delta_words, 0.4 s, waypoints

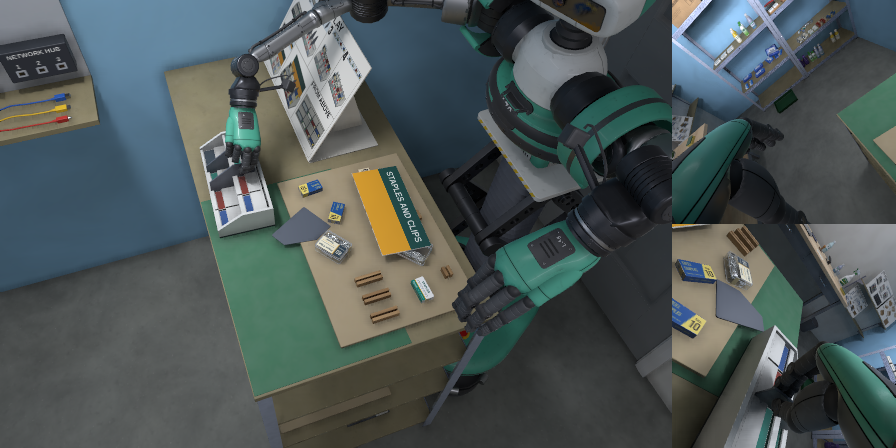R -184 974 836, -23 96 -15, 24 -9 -97, 0, tips 15 39 124, 23 51 125, 6 53 125, -10 43 56, -22 41 51. L 228 615 325, 0 100 0, 94 0 34, 96, tips 15 12 123, 21 -106 124, 4 -106 125, -13 -107 122, -28 -104 102. Base. Camera 1926, 2 82 57, 100 -3 0

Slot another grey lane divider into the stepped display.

R left 1 down 7 tipaway 0t502514495i499492496m500494497r500500500l501499501 L right 1 down 1 tipaway 0 B500500500
